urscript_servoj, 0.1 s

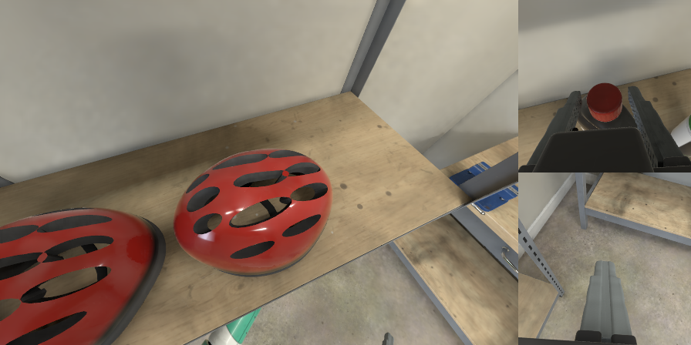R joints 52 -26 89 1 -13 -1, 174 -418 105, 48 -60 -64, -78 -62 0, 0. L joints -33 21 65 -48 -53 65, 504 41 224, 80 19 -57, 23 -97 0, 53. Torso joints 353. Base. Camera 271 2 913, 55 1 -83, 2 -100 0
servoj([0.9016, -0.4510, 1.5507, 0.0089, -0.2222, -0.0130]) # right
rq_move(255) # right
servoj([-0.5832, 0.3672, 1.1329, -0.8435, -0.9298, 1.1426]) # left
rq_move(84) # left
set_torso([0.353])
set_base([0.000, 0.000, 0.0000])

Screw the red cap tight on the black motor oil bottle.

rq_move(212) # left
set_base([0.000, 0.000, 0.0001])
